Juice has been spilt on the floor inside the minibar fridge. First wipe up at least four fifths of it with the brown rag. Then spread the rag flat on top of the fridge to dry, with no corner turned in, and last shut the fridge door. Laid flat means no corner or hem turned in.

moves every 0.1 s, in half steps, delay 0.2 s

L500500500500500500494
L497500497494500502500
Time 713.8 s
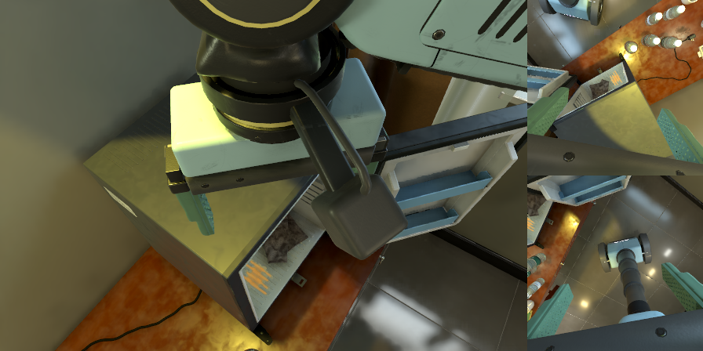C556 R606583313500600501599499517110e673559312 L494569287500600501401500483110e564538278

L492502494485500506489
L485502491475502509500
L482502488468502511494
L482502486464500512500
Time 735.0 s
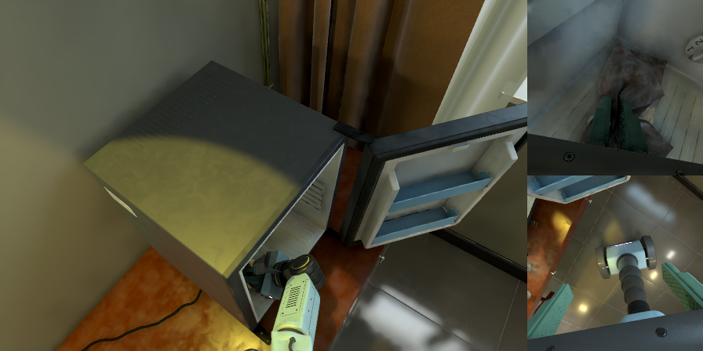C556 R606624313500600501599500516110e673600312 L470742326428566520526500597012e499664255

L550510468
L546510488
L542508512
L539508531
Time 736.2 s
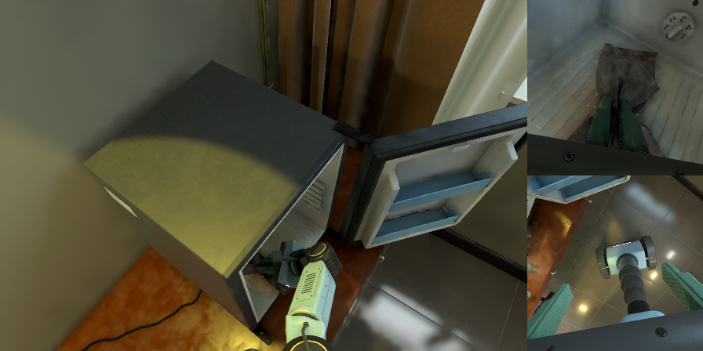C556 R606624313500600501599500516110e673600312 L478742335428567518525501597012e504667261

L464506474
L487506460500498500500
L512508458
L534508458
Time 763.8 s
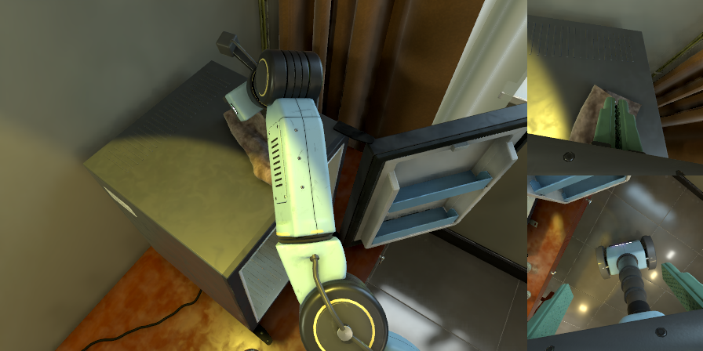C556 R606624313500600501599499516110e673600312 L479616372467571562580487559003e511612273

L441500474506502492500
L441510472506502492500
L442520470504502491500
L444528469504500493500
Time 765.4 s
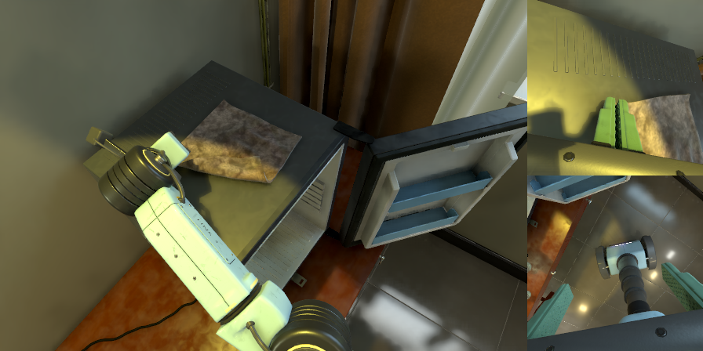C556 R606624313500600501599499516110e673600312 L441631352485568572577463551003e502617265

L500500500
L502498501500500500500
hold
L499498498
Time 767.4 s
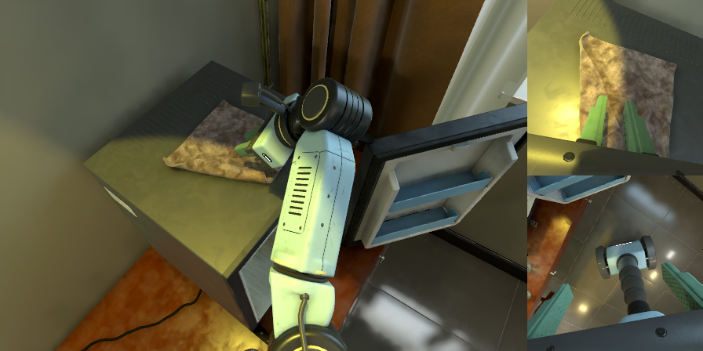C556 R606624313500600501599499516110e673600312 L481623349438571535547498588021e501616262

L500500500
hold
hold
hold
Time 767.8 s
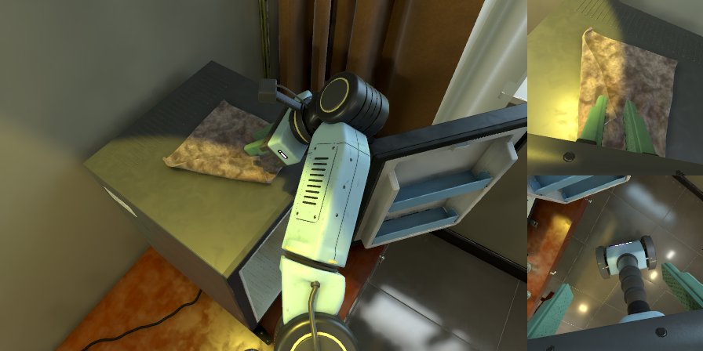C556 R606624313500600501599499516110e673600312 L484623349436570531544500590021e503615265

L501522502
L501542502
L499546502498500501500
L499534502
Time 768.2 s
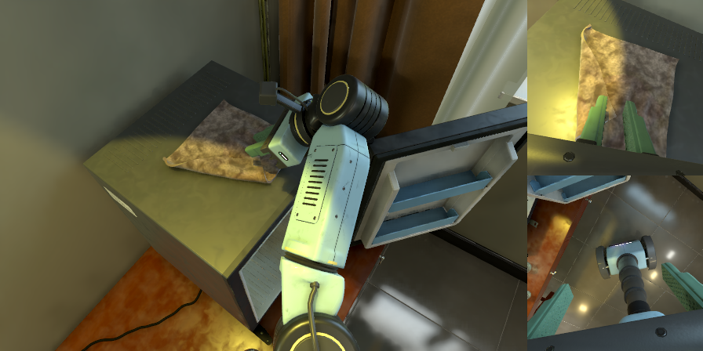C556 R606624313500600501599499516110e673600312 L484626349436570532544500590021e503616265

L502526501
L502518499
hold
hold
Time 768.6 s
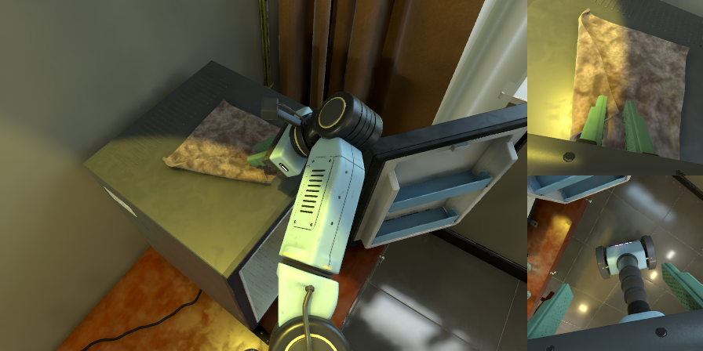C556 R606624313500600501599499516110e673600312 L484633350436570531544501590021e501619264

hold
L500500500500500500490
L498500501500500500490
L498502501500500500490
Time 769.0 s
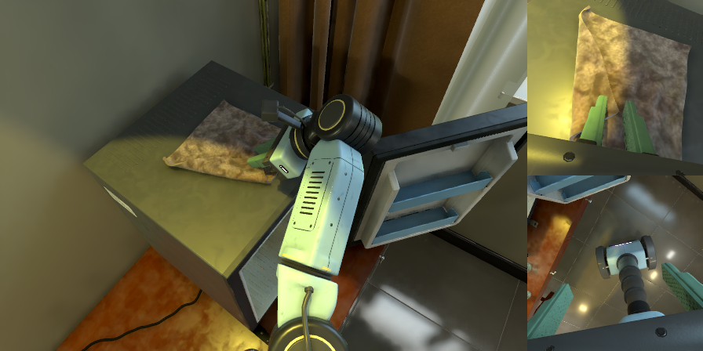C556 R606624313500600501599499516110e673600312 L484634350436570531544500590021e501620264

L500502500500500500494
L500500500500500500495
L500500500
hold
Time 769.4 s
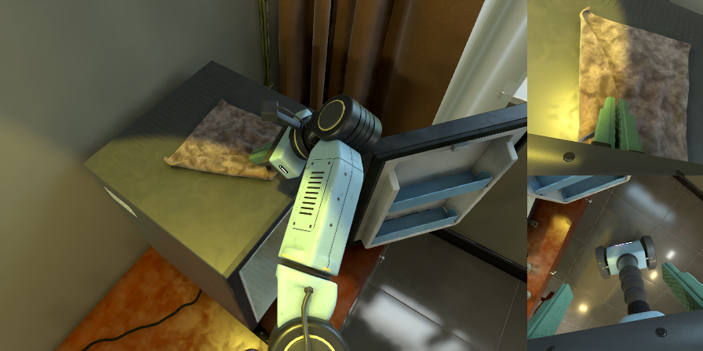C556 R606624313500600501599499516110e673600312 L484634350436570531544500590003e501620264

hold
hold
hold
hold
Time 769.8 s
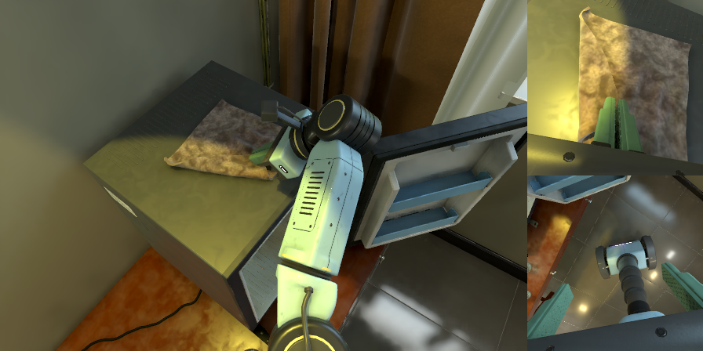C556 R606624313500600501599499516110e673600312 L484634350436570531544500590003e501620264

hold
hold
hold
hold
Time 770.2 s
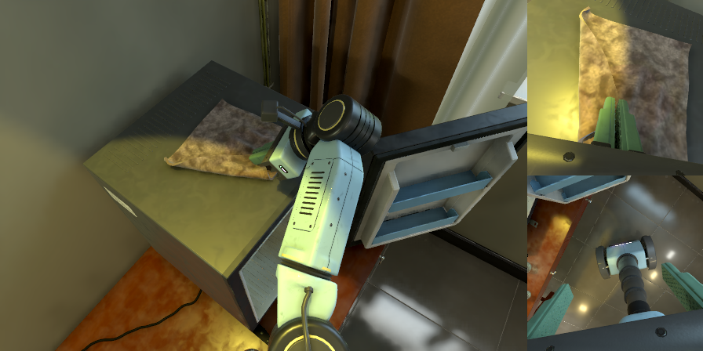C556 R606624313500600501599499516110e673600312 L484634350436570531544500590003e501620264

hold
hold
hold
hold
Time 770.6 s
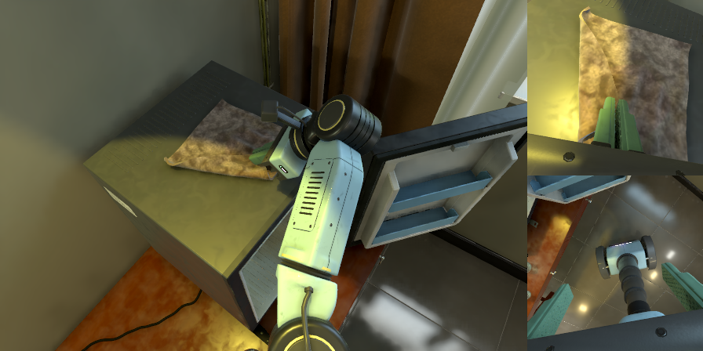C556 R606624313500600501599499516110e673600312 L484634350436570531544500590003e501620264

hold
hold
hold
hold
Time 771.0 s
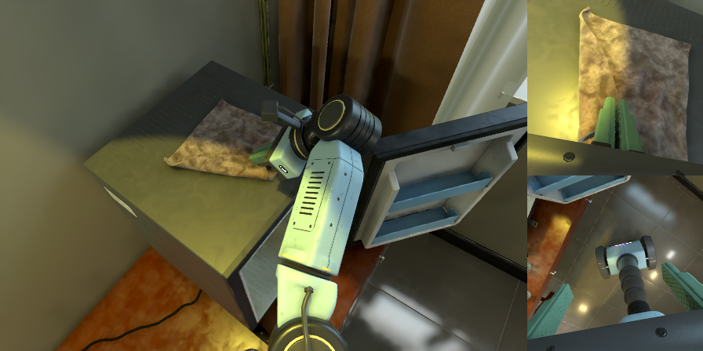C556 R606624313500600501599499516110e673600312 L484634350436570531544500590003e501620264

hold
hold
hold
hold
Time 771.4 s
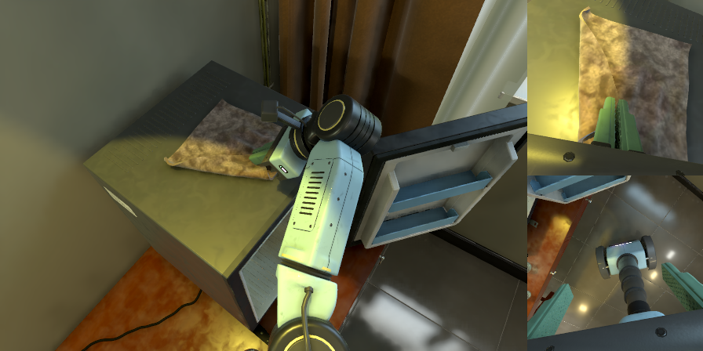C556 R606624313500600501599499516110e673600312 L484634350436570531544500590003e501620264

hold
hold
hold
hold
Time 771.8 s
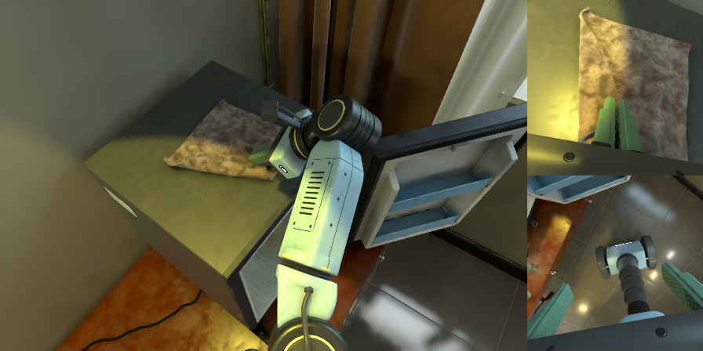C556 R606624313500600501599499516110e673600312 L484634350436570531544500590003e501620264

hold
hold
hold
hold
